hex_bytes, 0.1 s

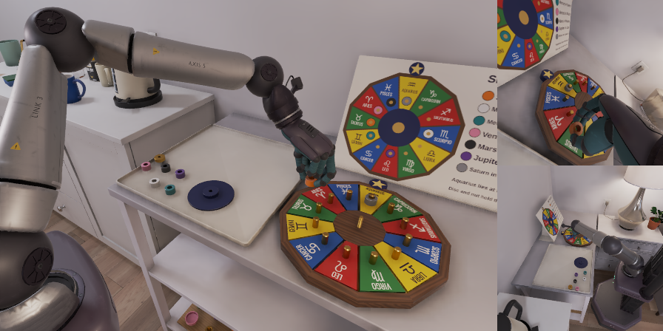R 128 373 517, -1 100 0, 85 1 -52, 19, tips 15 28 125, 24 62 126, 6 62 126, -10 41 59, -21 40 54. Base. Camera 462, -1 55 84, 100 3 0

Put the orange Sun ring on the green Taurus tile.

7CB83D839800800800F51800800800800800800800800800800800800800800800800800800
